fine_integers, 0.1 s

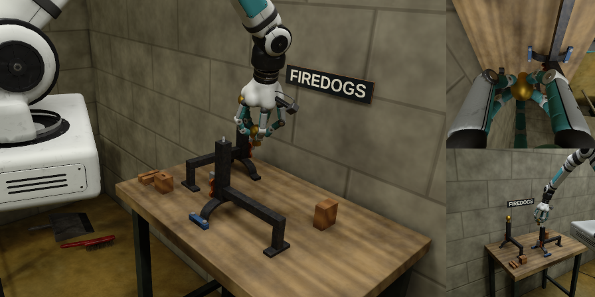R 583 231 238, 5 26 -96, -81 57 11, 33, tips 0 -25 145, 27 -8 145, 15 22 144, -13 18 145, -20 -6 145. Base. Camera 141 -630 582, 35 86 -38, 93 -36 3
58330,23099,23753,-13401,26358,3176,3308,0,-2533,14545,2687,-784,14547,1513,2189,14429,-1275,1755,14526,-2036,-593,14469,0,0,0

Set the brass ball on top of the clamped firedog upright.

53303,23327,26824,-16216,25014,3165,1829,0,-160,13076,-693,106,12359,-251,-303,12543,624,-923,12236,944,107,12433,3,-7,-6
